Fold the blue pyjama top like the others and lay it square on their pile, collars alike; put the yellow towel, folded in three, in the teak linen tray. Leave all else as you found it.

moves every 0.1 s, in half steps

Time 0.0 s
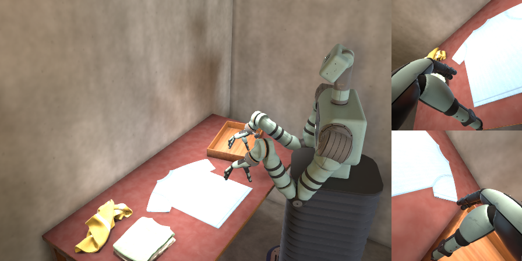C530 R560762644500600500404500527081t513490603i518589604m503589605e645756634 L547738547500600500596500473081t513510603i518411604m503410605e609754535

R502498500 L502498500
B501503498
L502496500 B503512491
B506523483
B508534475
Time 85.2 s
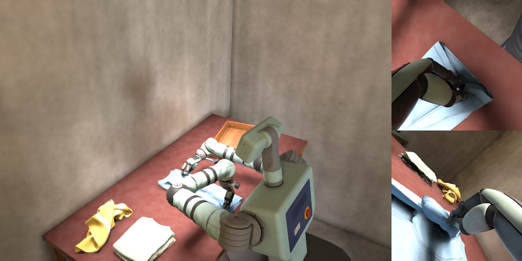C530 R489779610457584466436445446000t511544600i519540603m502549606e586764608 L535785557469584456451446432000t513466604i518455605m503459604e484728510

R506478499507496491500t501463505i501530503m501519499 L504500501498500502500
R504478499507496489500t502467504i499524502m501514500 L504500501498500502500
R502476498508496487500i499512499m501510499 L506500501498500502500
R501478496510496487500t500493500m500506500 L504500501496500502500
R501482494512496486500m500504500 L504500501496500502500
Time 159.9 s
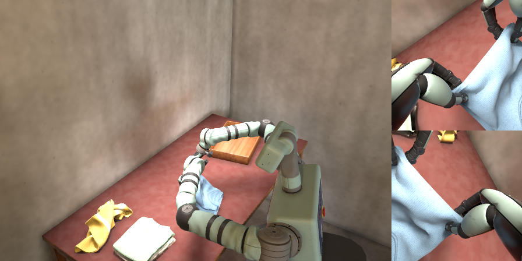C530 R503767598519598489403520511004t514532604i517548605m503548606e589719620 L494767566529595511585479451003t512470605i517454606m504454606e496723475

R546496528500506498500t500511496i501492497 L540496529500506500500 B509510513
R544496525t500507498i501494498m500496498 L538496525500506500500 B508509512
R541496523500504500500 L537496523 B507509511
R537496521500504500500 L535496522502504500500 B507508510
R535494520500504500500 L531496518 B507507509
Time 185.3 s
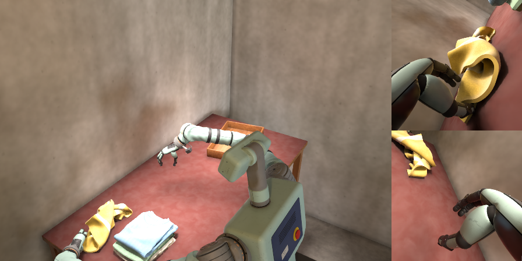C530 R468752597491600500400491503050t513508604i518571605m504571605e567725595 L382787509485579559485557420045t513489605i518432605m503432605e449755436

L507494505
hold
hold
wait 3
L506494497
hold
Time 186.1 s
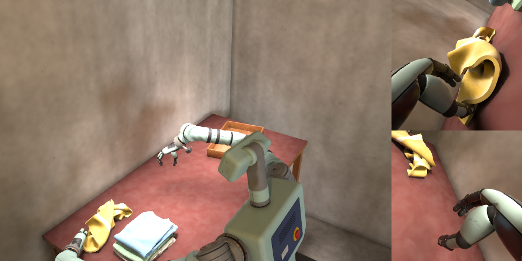C530 R468752597491600500400491503050t513508604i518571605m504571605e567725595 L383787509485579559484557420045t513489605i518432605m503432605e449755436

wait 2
Lt500495500i500505500m500505500
hold
Lt500495500i500505500m500505500
Lt500495500i500505500m500505500
Lt500496500i500505500m500505500
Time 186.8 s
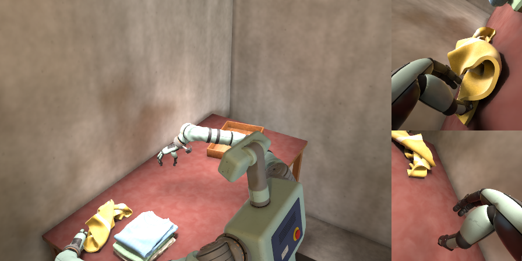C530 R468752597491600500400491503050t513508604i518571605m504571605e567725595 L383787509485579559484557420033t513483605i518438605m504438605e449756436

Lt500496500i500505500m500505500
Lt500496500i500505500m500505500
Lt500495500i500505500m500505500
Lt500495500i500506500m500505500
Lt500495500i500506500m500505500
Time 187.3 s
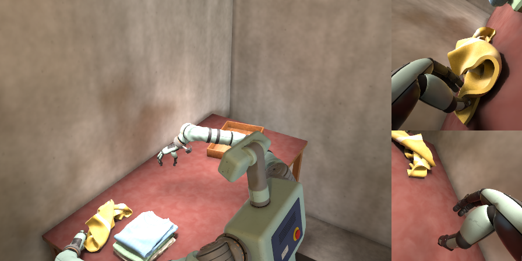C530 R468752597491600500400491503050t513508604i518571605m504571605e567725595 L383787509485579559484557420019t513477605i518446606m504446605e449756436

Lt500495500i500506500m500505500
Lt500495500i500506500m500505500
Lt500495500i500506500m500505500
Lt500495500i500506500m500505500
Lt500494500i500507500m500505500
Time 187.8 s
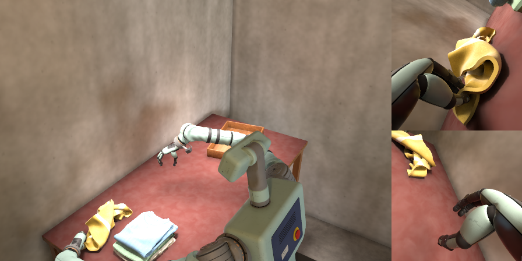C530 R468752597491600500400491503050t513508604i518571605m504571605e567725595 L383787509485579559484557420007t513472605i518453606m504452605e449756436

Lt500494500i500507499m500505500
Lt500493500i500508498m500505500
Li500506498m500506499
Lt500496498i499504498m500506499
Lt501487496i499508497m500503498
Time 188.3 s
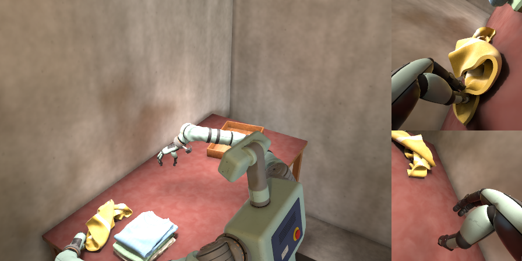C530 R468752597491600500400491503050t513508604i518571605m504571605e567725595 L383787509485579559485557420002t512472606i519456606m503458606e449756436

Lt502478493i498513495m500505497
Lt503470489i498516493m501507496
hold
Li497517492
hold
hold
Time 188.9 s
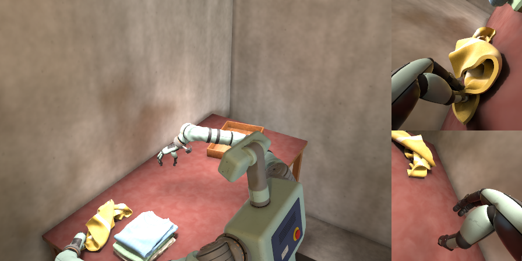C530 R468752597491600500400491503050t513508604i518571605m504571605e567725595 L383787509485579559485557420000t512470606i517457606m504458606e449756436

R507492493500498502500 L502488500i498518492
R513486488501496506500 L499478504500498498500
R517484488499496508500 L497470506498496498500t503474489i498517492
R518482486499496506500 L495466507498494498500
R520480483499494508500 L495464507498494498500t503474490i497516493
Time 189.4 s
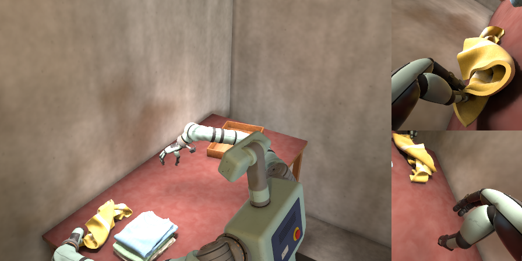C530 R471748594486599499401486499050t513508604i518571605m504571605e571725596 L381781511485580558488557418000t512470606i519456606m504458606e448753436

R522480483499494508500 L495460509498494498500
R524478481497492508500 L495456509498494498500
R524476481497492510500 L495452511498494498500m500507496
R525476479500492512500 L497450508498492498500
R525476477500492512500 L501446508500490498500
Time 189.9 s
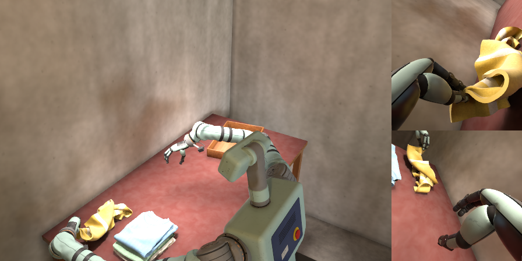C530 R477743589476597497403476493050t513508604i518571605m504571605e580725597 L378769514482582555495555416000t512470606i519457606m505458606e446750435

R527474476497492510500 L503442510499488496500
R527474478497492510500 L503440510501488496500m499507496
R527474478498492512500 L504438512501488496500e493476489
R527474476498490512500 L506438511501486496500
R525474479499490510500 L508438513501486496500
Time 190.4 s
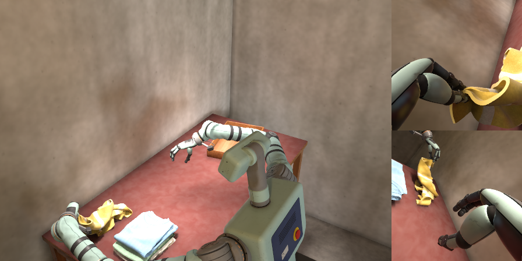C530 R483737583467594493407466486050t513508604i518571605m504571605e590724597 L379755517480582553507555417000t512470606i519457606m503458606e444745431

R525476479499492510500 L508438515501486496500
R525476479498492512500 L508438513501486496500
R523476479497492510500 L512440513502488498500
R522478481499492508500 L512440513500490498500
R522480481499494508500 L510444513499490496500
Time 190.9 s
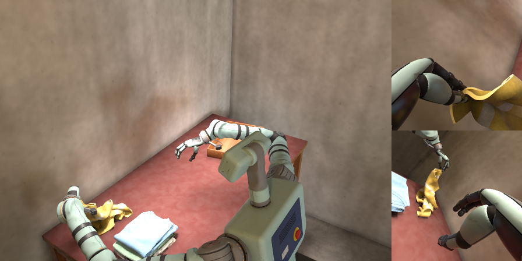C530 R490730577457590489413456479050t513508604i518571605m504571605e598722596 L381737522476583550520555419000t511470606i519457606m503458606e442737430

R520482483499494508500 L510448513502490498500
R518482486499494508500 L511452511502490498500
R514484486499494508500 L511458509502492498500t504474490
R513488488499496506500 L509464507500494498500
R509492493 L506476503
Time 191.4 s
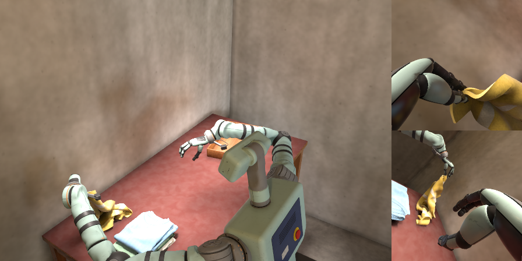C530 R494727574452587487417450476050t513508604i518571605m504571605e603722595 L383727525474583549527555421000t511470606i519457606m503458606e441731431

hold
hold
hold
hold
R502496498
